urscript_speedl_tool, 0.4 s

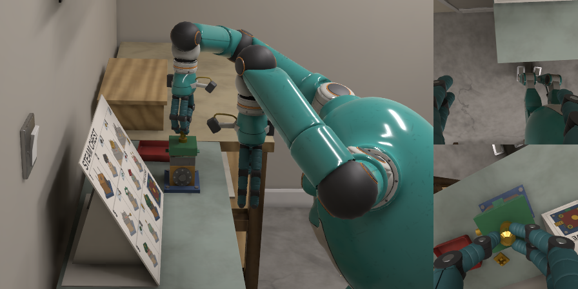R -58 634 1735, 1 100 1, -31 1 -95, 11, tips 0 -15 146, 12 12 146, -12 14 146. L 84 571 1263, 0 100 1, 4 -1 100, 126, tips 0 75 145, 12 -74 147, -12 -74 147. Camera 792, 2 36 93, 100 -4 0

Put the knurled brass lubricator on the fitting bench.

speedl(in_tool([-0.004, 0.002, 0.000, 0.00, 0.00, -1.96]), a=5) # right
rq_move(255) # right
set_thumb([0.000, 0.000, 0.000]) # right
set_index([0.000, 0.000, 0.000]) # right
set_middle([0.000, 0.000, 0.000]) # right
speedl(in_tool([0.000, 0.000, 0.000, 0.00, 0.00, 0.00]), a=5) # left
rq_move(0) # left
set_thumb([0.000, 0.000, 0.000]) # left
set_index([0.000, 0.000, 0.000]) # left
set_middle([0.000, 0.000, 0.000]) # left
